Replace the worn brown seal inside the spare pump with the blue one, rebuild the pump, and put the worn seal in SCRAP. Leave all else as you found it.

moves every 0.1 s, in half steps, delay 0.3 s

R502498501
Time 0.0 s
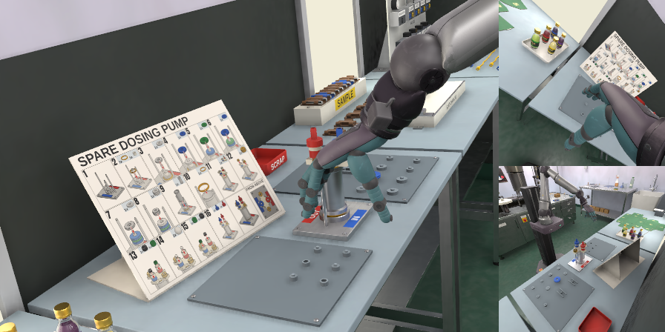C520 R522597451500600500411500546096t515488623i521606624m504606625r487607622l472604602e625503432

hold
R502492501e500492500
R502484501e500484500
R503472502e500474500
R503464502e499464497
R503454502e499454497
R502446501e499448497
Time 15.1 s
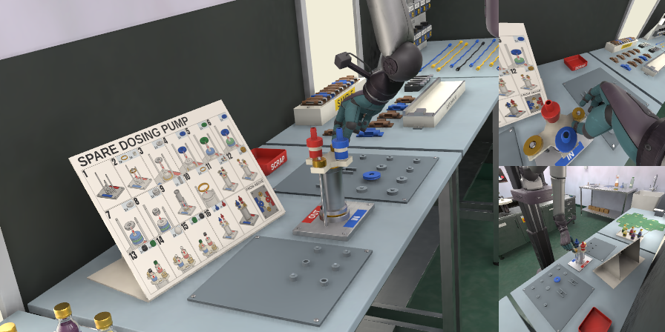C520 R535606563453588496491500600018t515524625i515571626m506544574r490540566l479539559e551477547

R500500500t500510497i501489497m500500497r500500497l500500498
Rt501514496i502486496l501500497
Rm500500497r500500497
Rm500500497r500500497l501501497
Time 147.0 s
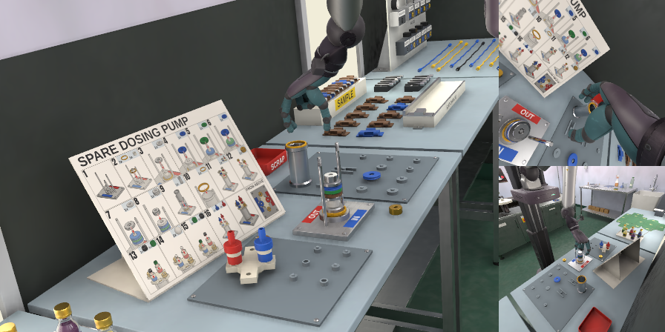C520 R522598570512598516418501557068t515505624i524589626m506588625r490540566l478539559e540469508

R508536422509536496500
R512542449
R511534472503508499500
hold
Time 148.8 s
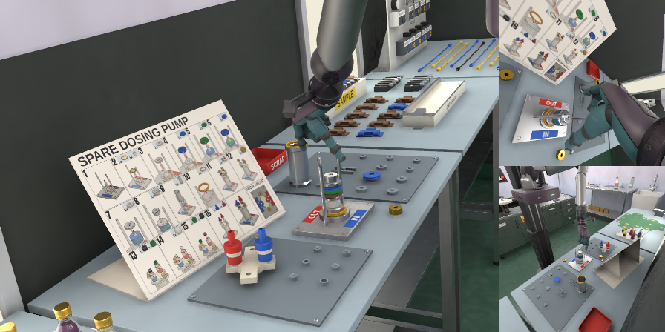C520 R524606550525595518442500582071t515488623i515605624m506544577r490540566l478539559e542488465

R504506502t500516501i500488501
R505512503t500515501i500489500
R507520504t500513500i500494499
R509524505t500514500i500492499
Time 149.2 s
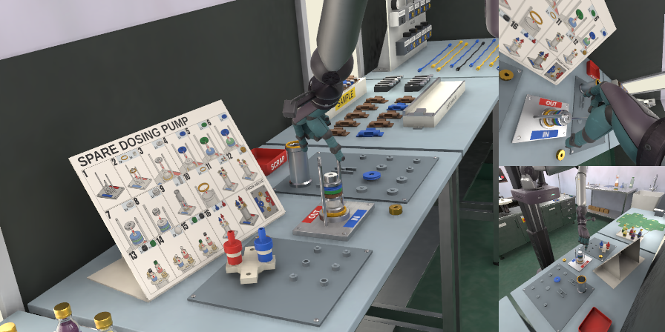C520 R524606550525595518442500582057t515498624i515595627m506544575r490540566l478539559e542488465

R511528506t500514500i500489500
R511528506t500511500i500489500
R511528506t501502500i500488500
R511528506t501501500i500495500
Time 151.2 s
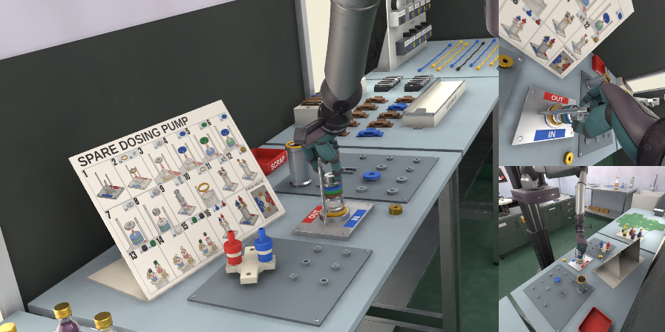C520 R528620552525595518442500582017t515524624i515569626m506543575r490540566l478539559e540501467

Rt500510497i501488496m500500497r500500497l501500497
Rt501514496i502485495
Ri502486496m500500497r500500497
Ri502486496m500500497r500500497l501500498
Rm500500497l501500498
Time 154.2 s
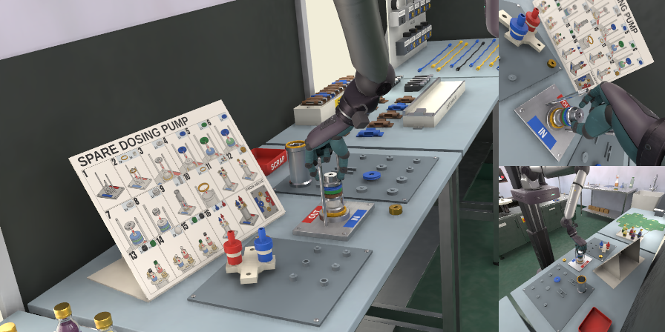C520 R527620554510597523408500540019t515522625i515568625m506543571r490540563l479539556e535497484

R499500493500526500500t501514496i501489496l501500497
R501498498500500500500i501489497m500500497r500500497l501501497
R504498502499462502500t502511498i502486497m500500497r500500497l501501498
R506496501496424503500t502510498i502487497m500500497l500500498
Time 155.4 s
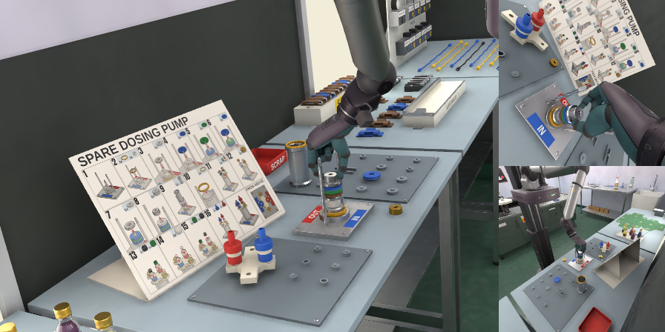C520 R528620554503598518400501509013t515525624i516562624m507544565r490540557l479541552e534498499

R512498500489458494500t501514497i501492498
Rt502509498i501493498
Rt503509498i502490497
R505498498498498499500t503510498i502487496
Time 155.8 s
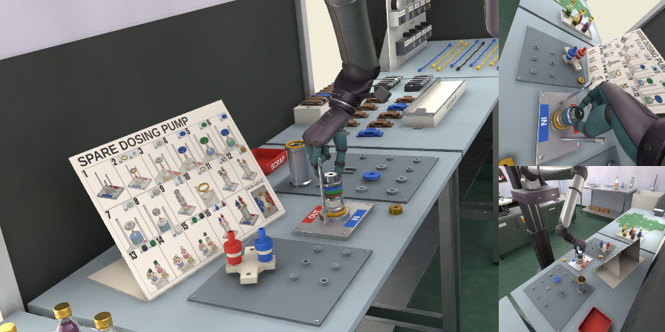C520 R528620553499600501414500450013t514527624i515564625m507545563r490542556l478542551e535504513

Rt503511498
Rt504511497
hold
hold
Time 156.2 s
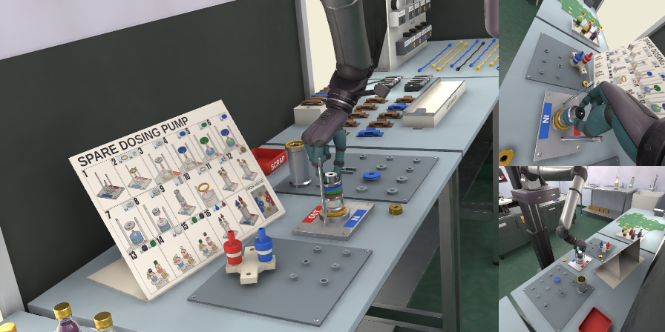C520 R528620553501600499418500443012t513528624i515565625m507545563r490543556l478542551e535505514

R505498496502514501500t503507499i502491498
R505498496507532504500t500502500i500498500
R504498493515564506500t500499500i500502500
R503500490523594508500t501497500i500503500
R500500491531614506500e493454412
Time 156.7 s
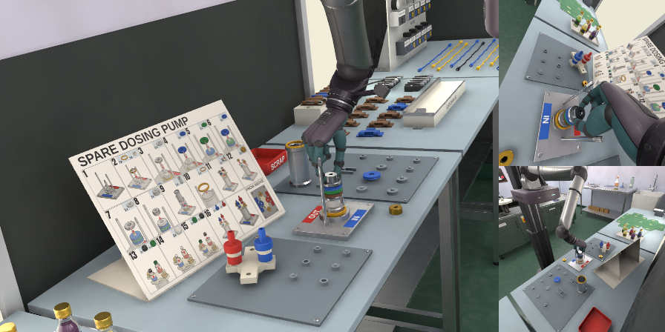C520 R528620553500600499416500445013t513527624i515565625m507545563r490543556l478542551e535505514

R499500493534624500500t501500500e497464375
R502500496534628496500
R501498498530630491500t504502500i500496500m499499511r500498510l501497508
R503498499522630489500t504506499i501497499
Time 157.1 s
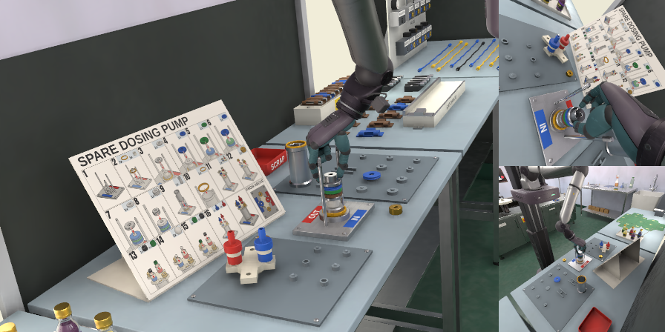C520 R527620552500599514400500500019t512522624i515568625m507545563r490543556l478542551e534497503

R504500497515626490500t503511498i501493498m500500506r500499505l500499505
R503500490507596495500t503516497i501490497m500500498r499500497l500501498
R500500487503558499500t503516497i501490498r500500497l501500497
R499498490499522502500i501491498m500500497r500500497l501501498
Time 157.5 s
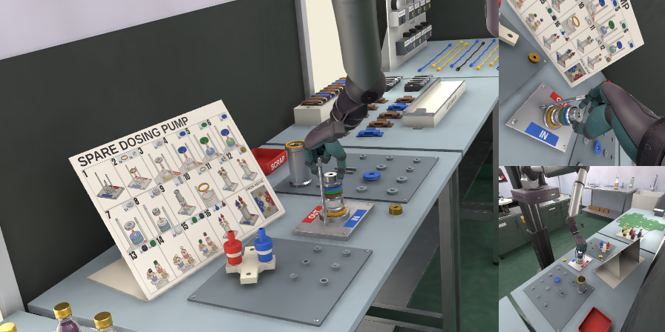C520 R528620554519596523423500564016t513523624i516564624m506543572r490540565l479539559e536497479

R499498493499494502500i502488497m500500497r500500497l501501498
R502498496496456503500i502487496m500500497l500500498
R504498497495418504500m500500497r500501497l500500498e471460603
R504498497486390508500
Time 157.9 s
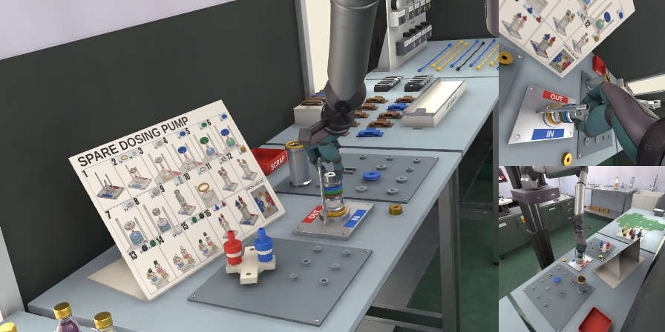C520 R529620553524595519440500580011t511528624i515564625m506544568r490541561l479540555e539500470

R505498496478376511500t502508498i501492498m500500497r500501498l500501498e476488665
R505498496466374511500t501510498i501492498m500501498
R505498496460376506500t501513497i502491497m500501498r499501498e498514658
R506498497459374500500t502514497i502490497m500501499l500501499e505530633
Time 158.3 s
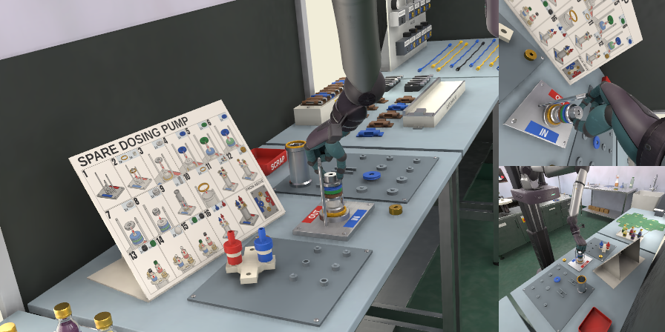C520 R528620554514596525412500547011t514527624i515563624m506544565r490541558l479540553e536496483

R508498498463376493500t503515496r500501499
R511498497471398491500
R511498497481430492500t503513497i501492498r500501500
R512498495491472495500t502505499i501496499
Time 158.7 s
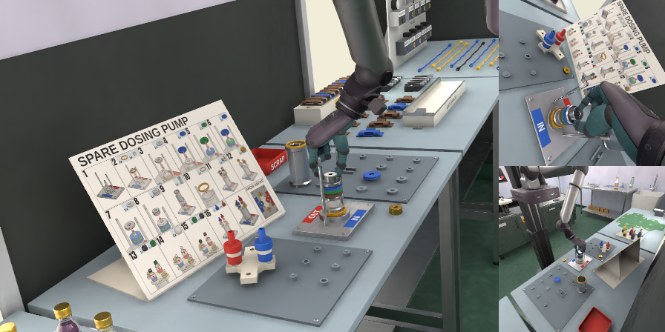C520 R527620554498600507404500471012t512526624i516562624m506545563r490542556l478542551e535499512

R510498494500508500500t501498500i501499499r500499500
R507500492511552504500t501496500i501501499r500499500e496476475
R502500492521588507500t501496500e493464451
R500500496528612506500e491460420
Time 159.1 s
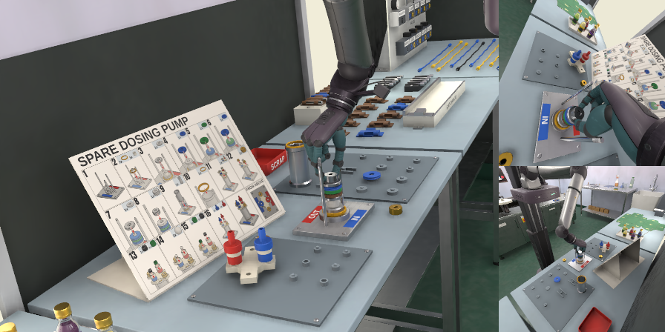C520 R528620553500600499415500447014t511526624i516565625m506545563r490543556l478542551e535501517

R499498497533622502500i500501500
R501500498534626496500t501500500
R503500499533628490500t504501501i499503502m500499505r500499504l500498504e509486334
R505500498525630488500i499500501m500499512r500498510l501497508
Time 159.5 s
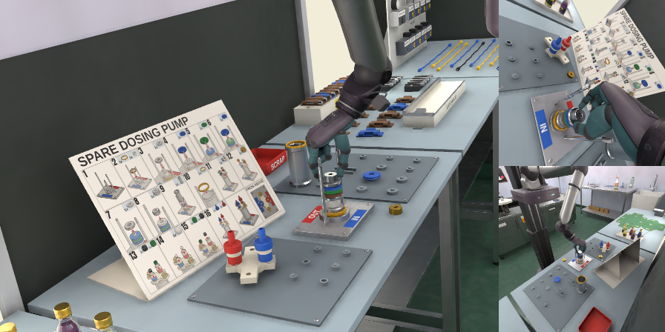C520 R527620552499599513400500497019t511521624i516565624m506545563r490542556l478542551e534496507

R505500498517630489500i499498501
R504500493508604493500t502506499i500498499m500500506
R501500489503566499500t501512498i501493498m500500499r500501499l500501500
R500500491500528500500t501516496i502488496m500500497r500500497l501500497
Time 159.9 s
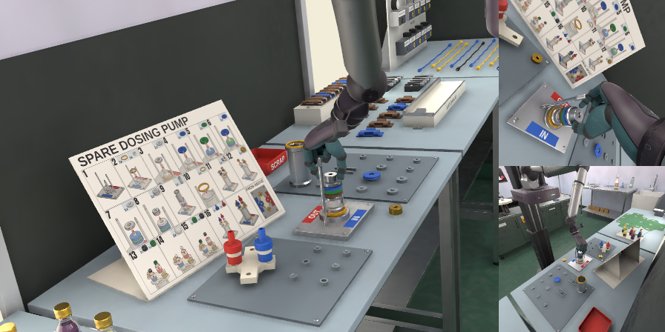C520 R528620554518596523422500562018t515521625i515566625m507543573r490540565l479539558e536495482

R504500497500500500500t501515497i502487497m500500497r500500497l501500497
R504498500499464502500t502512497i502486496m500500497r500500497l501500497
R509498500495424504500m500500497r500500497l500500498e471456612
R508498502489396508500m500500497r500500497l500500498e468458658
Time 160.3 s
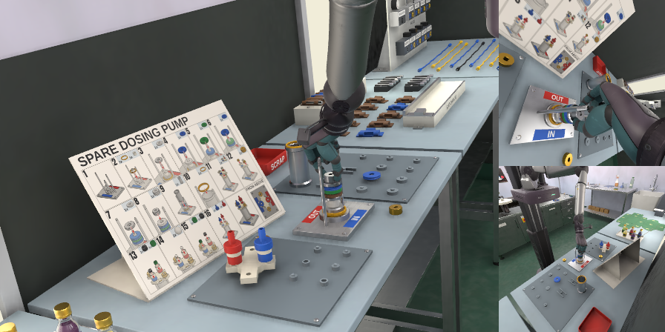C520 R528620553524595518440500580012t515527624i516565625m507543571r490540563l479539557e539500471

R507498499481382510500t500513496m500500497r500500497l500500498e477476676
R507498499471378511500i501489497m500500497l500501498
R507498499464380508500t498515496m500500497r500501498l500501498e500508666
R507498499462378502500
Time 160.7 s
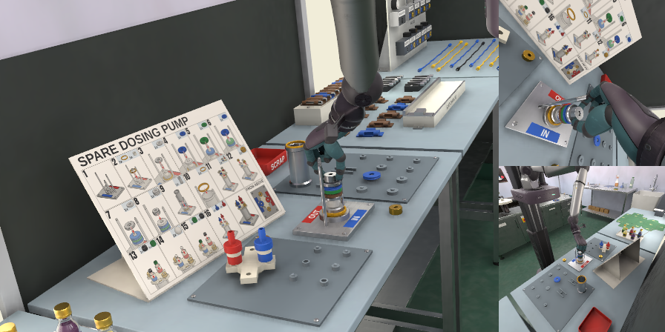C520 R528620554515596524414500551013t517526624i516563625m507544568r491540560l479539554e536495483

R506498501463376496500m500501497r499501498l500501499e511536606
R508496502468388492500
R510498503477416492500
R511498501487456495500t500508498i501494498
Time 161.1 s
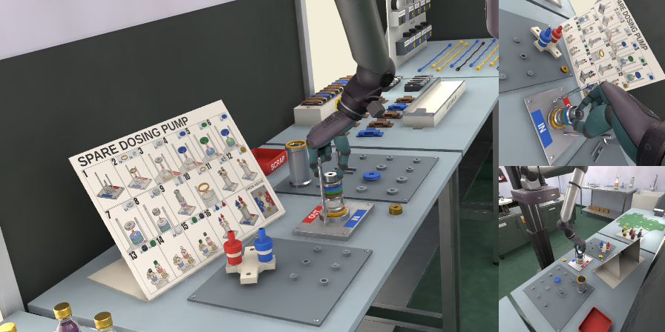C520 R528620553499599512401501486013t515525624i515562625m507544565r491541558l479540552e534494509

R510498499496494498500t501500500i500499500m500500501r500500501
R507498495505534503500t501497500i500500499
R504500493517574507500t501495500i501501499e493468462
R501500494526602507500e491460438
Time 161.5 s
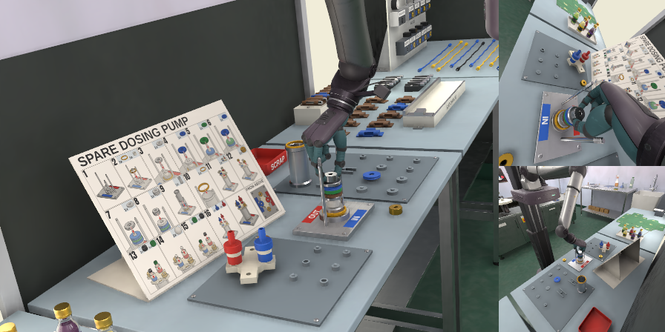C520 R528620553500600499415500447014t514526624i515565625m507545563r490541557l478541552e536500519

R500500496532616504500t500499500i500501500
R502500496533620498500t500501500i499503500m500499502r500500502l500499501e493476375
R504500497531622494500t500503500
R504500497528624490500t500501500i500499501m499499510r500499508l501498508
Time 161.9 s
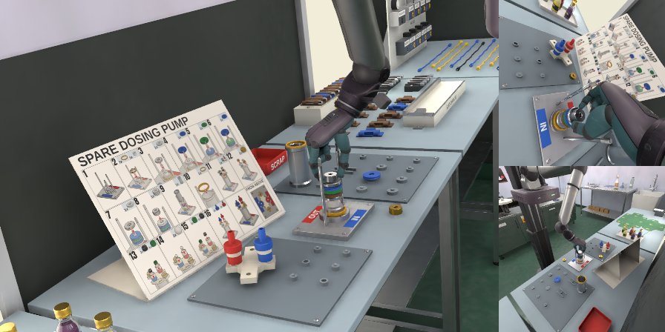C520 R527620552498599511401500490019t515521624i516565624m507545564r490541557l478541552e535494512

R505498498521626491500i500499501l501499507
R503498495514618492500i500498501
R501500489505586496500t501503500i500499500m500501502
R500500488t501509499i501494498m500501499r500501499l500500499
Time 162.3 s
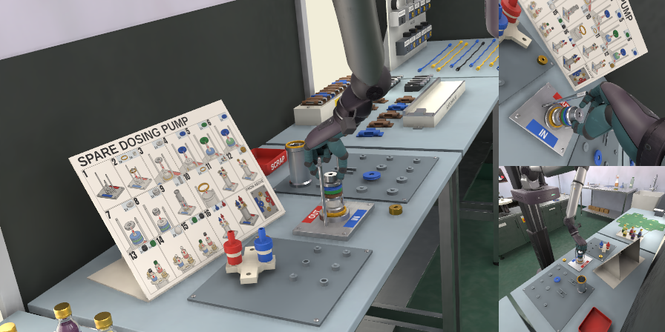C520 R527620554512597523411500547019t514521624i515567625m506543570r490540563l479539557e534493495

R501500494500516500500t501514498i502489497m500500497r500500497l500500497
R504500500499488502500t500503500i500501500m500500501r500500501l500500501
R508498502498450504500i500497500m500500501r500500501l500500501e477458583
R508498502495416504500t500506499i500492498m500500499r500501499l500501500e470450639
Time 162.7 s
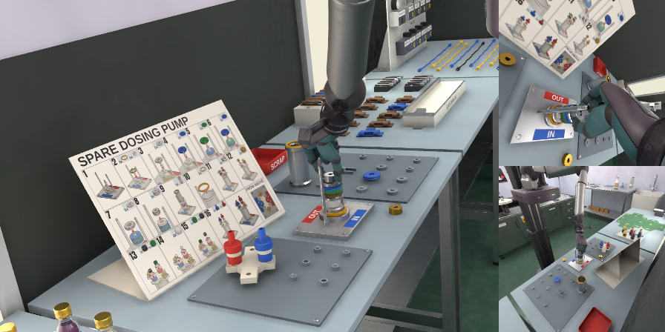C520 R528620553524595518441500580013t515527624i516566625m506544573r490540564l479539558e539499471

R508498502487392507500t500512497i501486496m500500497r500500497l501500497e474460673
R505498498478384511500m500500497r500500497l501501497e484476683
R506498497469382511500t500515496i502489497m500500497r500500497
R506496497464384508500m500500497r500500497l501501498e505512649
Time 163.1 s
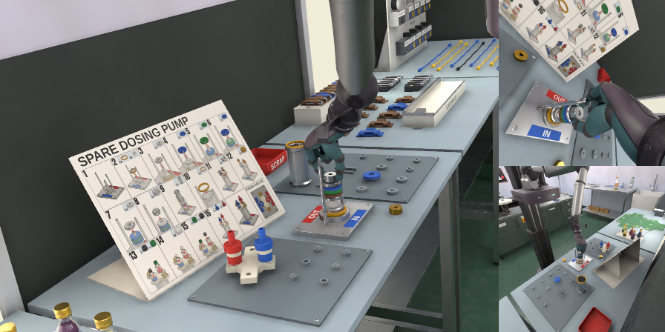C520 R528620554516596525416500554012t516526624i515563625m506543572r490541564l479539558e535493488

R505496498462382502500m500500497l500500498e510526619
R505498498463378496500t501514496m500500497r500500497l500500498
R508498498468392492500
R510498499478420490500m500500497r500501497l500501498
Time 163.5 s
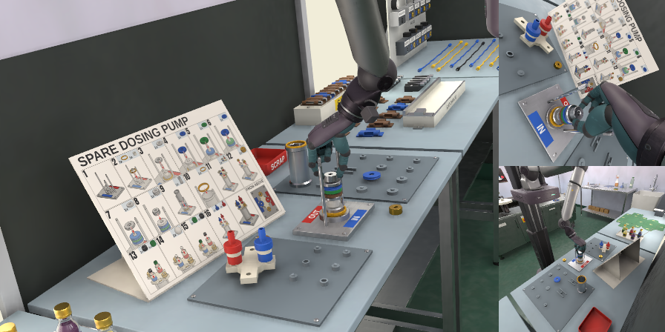C520 R528620554499599513400500493012t515526624i516562625m506544568r490540560l479540555e535493512

R511498497486452492500
hold
R508498498t504514497i502488496m500501498r500501499l500501499
hold
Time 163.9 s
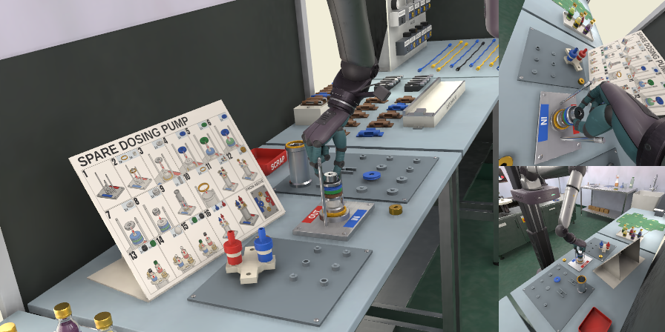C520 R528620553500600500416500446012t513527624i515564625m506544564r490541557l478541552e536498521

hold
Rt505512497i502486496r499501499
R506498497500502500500t504509498i502490497
R506498497504514502500t501503499i501496499r500501500e494498490
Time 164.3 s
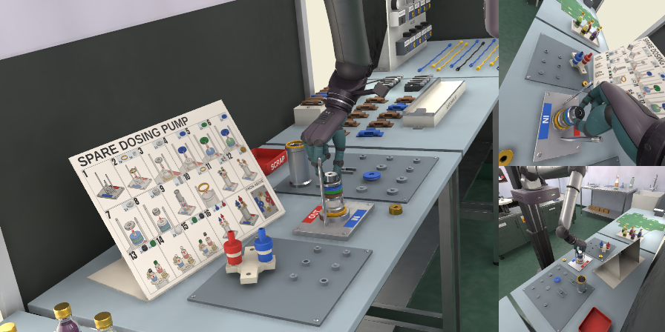C520 R528620553501600498418500443012t513528624i515565625m506545563r490542556l478542551e536499521

R506498494507532504500t500499500i500501500r501499500
R505498491515564506500t500497500i500503500
R500500491523594508500t501497500e492466448
R499500493528610506500e489462421
R501500494531616501500
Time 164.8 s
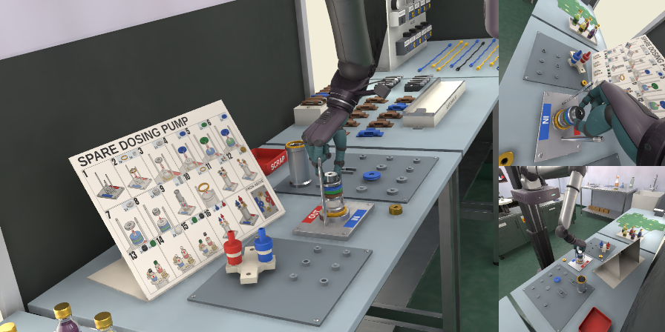C520 R528620553500600500413500451014t512526624i515566625m506545563r490542556l478542551e536497519

R502500496531618497500
R504500497530618491500t501503500e500492341
R504498497524620490500t503501500i500496500m500499512r499499510l501497508
R504498497516622491500
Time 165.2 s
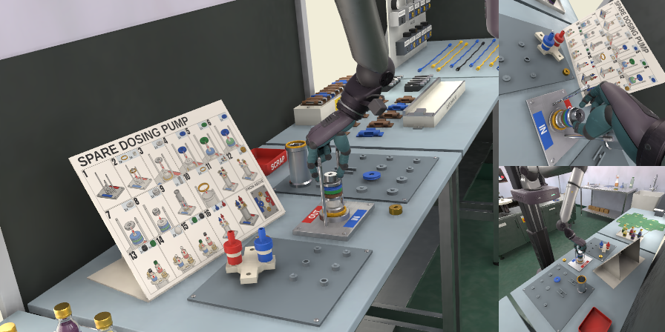C520 R527620553501599515400500507020t512522624i515569625m506545563r491542556l478542551e534492506

R503500495510606494500t502502500i500501500
R501500489504572497500t501506499i500498499m500500502r500500501
R501500489500536500500t501511498i501493498m500500497r500500497l500501498
R503498495500508500500t502514497i502488497l501500497
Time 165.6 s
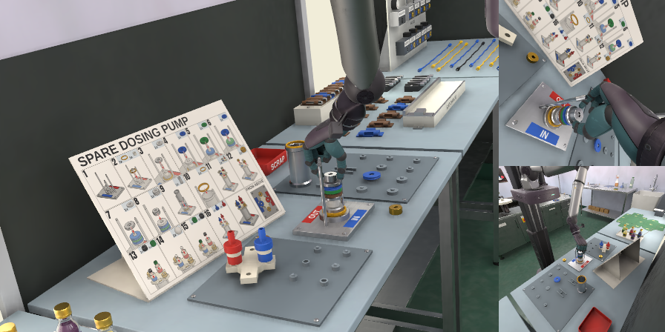C520 R528620554519595522425500566018t514522624i515566625m506543573r490540565l479539558e537495479

R506498501499476502500i502488497m500500497r500500497l501500497
R508498502496438503500m500500497r500500497l501500498e474452606
R508498502493408505500t501511498i501488497m500500497l500500498
R507498499484390509500t499512497m500500497r500500497l500500498
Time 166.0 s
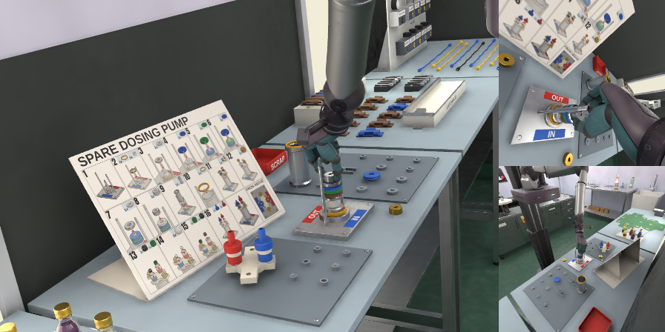C520 R528620553524595518441500580012t515527623i516565625m507543572r490540563l479540557e539499471

R507498499475384512500t497513497m500500497l500500498e491480689
R507498499467382510500m500500497r500501497l500501498e502498672
R506498501464384508500e509520642
R505498503463382500500m500500497l500501498
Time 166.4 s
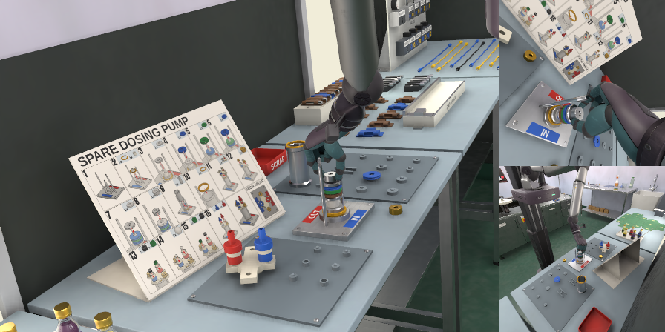C520 R528620553512596524410501543012t518526624i516563625m507544568r490540560l479539554e534491498

R507498504464380494500e511540584
R510498503473400492500i501491497m500501498r500501499l500501499e509538555
R511498501481430492500t498512497i501493498e502530533
R509498500491472495500t500505499i501496499
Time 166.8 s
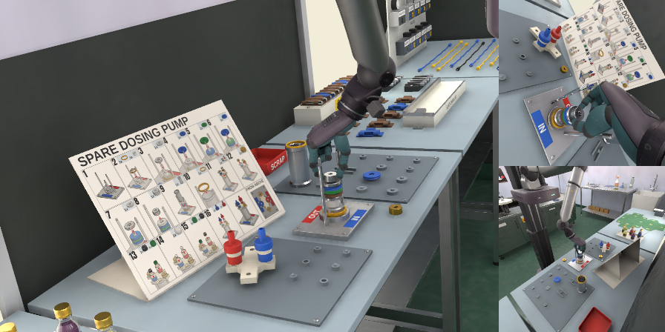C520 R528620553498600509402500480013t516525624i516562624m507544564r490541557l478541552e536494518

R508498498500508500500t501498500i500499500m500499501r500499501l500499500
R505500496511550506500t501495500i500501499
R502500492520586509500e493464462
R501500494528606506500e489466428
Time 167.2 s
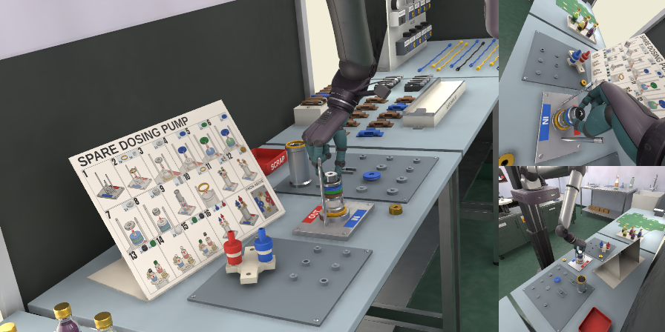C520 R528620553500600499415500447013t515526624i515565625m507544563r490542557l478541551e536497521

R501500494531614501500i500501500
R502500496531616497500t500501500i500502501m500500502r500500502l501500501
R502498496529618493500e497490343
R503498499525618491500t499500500i500499501m499500510r500500508l501499508
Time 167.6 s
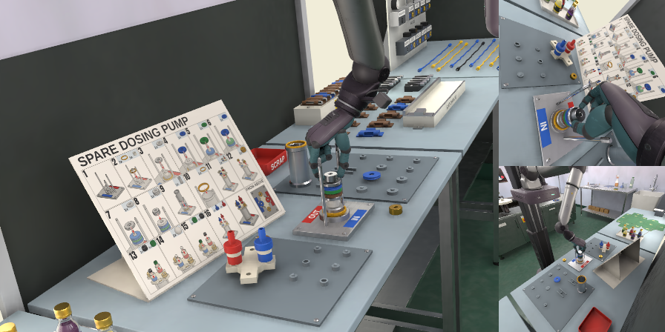C520 R527620552498599510401500488018t516522624i515565624m507543564r490541557l478540551e535492513

R503498499519620490500t500501500i500501500
R502500496511610492500t500506499i501496499m500501506
R499500490504578497500t500505500i500497500m500501502
hold
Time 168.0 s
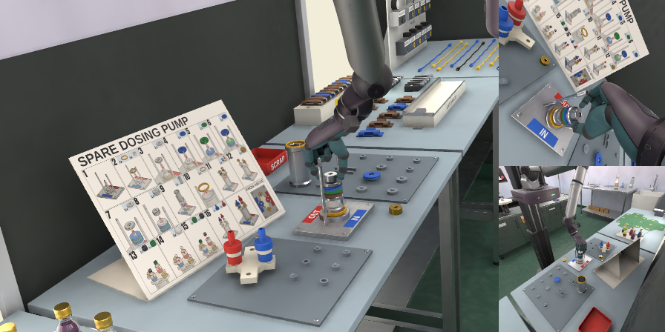C520 R528620554514596523414500550018t515522624i515567625m506543570r490540563l479539556e535492488

R498498495500510500500t500501500i500499500
R503498499500482500500t500506499i501493498m500500498r500500498l500500498
R505498503499444502500t501511497i502488496m500500497r500500497e476454598
R508498502494412506500i502488496m500500497l501500497e471448653
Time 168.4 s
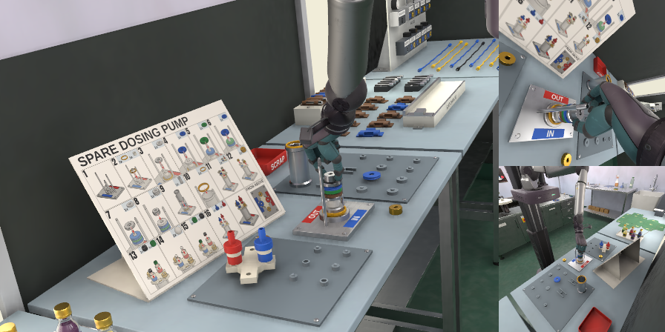C520 R528620553525595518441500581014t515526624i515567626m506544574r490541566l479539559e539498472

R506498501486394508500t500512497i501487497m500500497r500500497e477458679
R505498498477388513500t498513497m500500497r500500497l501501498
R505496498469388511500i501489497m500500497l500500498
R506496501466388509500m500500497r500500497l500500498e510510649
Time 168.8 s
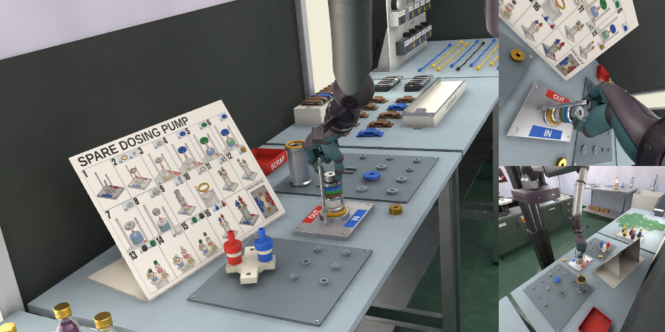C520 R528620553518595524419500559012t517527624i516564624m506544571r490541563l479539557e535492490

R505496503464386503500
R505498503465380497500m500500497r499501497l500501498e513536589
R508498502470390493500
R508498502477418492500
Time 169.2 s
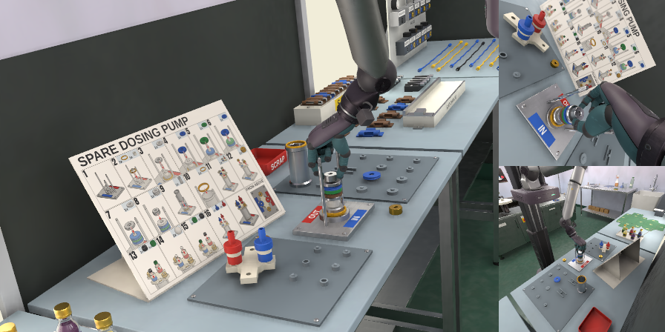C520 R528620553501599515400501502013t516526624i515563625m506544567r491540560l479540554e535492515

R509498500488456493500t500508499i501495499
R508498498496494498500t501500500i500499500m500500501r500500501l500500501
R507498495507532504500t501497500i500501500
R504498493517572507500t501496500i500501499e496474470
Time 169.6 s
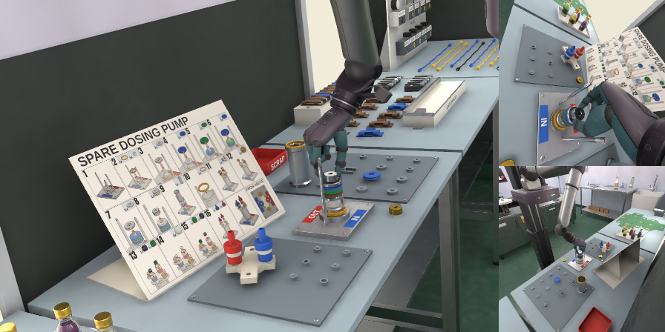C520 R528620553500600500414500449012t515526624i515564625m506544564r490541558l479541552e537496523

R501500494526600507500e490468440
R501500494530612503500t500498500
R503500495532616499500e485492357
R502500496531618494500e491504324
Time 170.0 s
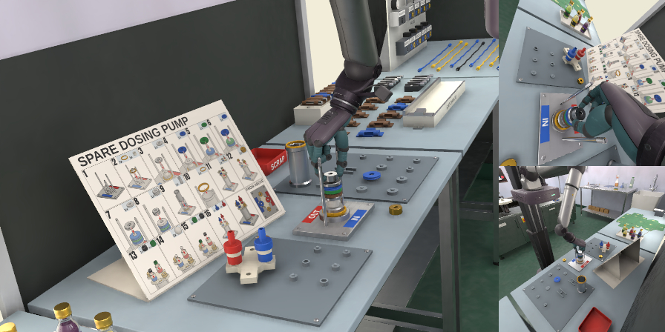C520 R528620552498600504406500467017t515523624i515565625m506544565r490541559l478541553e536493519

R501498498530622491500t500506500i500499501m500500509r500499507l501498506
R500498500523624492500
R501498498514620492500t500501500i500500501r500500506
R499498493506590497500t500504499i500498499m500500501r500500501
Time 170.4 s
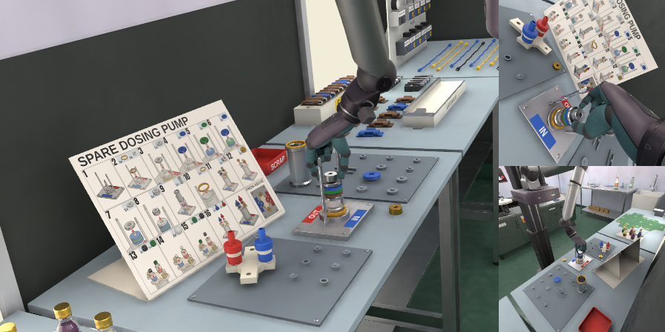C520 R527620553507598520404501529018t515522624i515566624m506544566r490541559l478540554e534492496

Rt501509498i501494498m500500497r500501498l500501498
R498500492500516500500t501516496i502487496r500500497l501500497
R501500498499490502500i502486496m500500497r500500497l501500497
R504498502498454504500t502512497i502485496m500500497r500500497l501501497e478460577
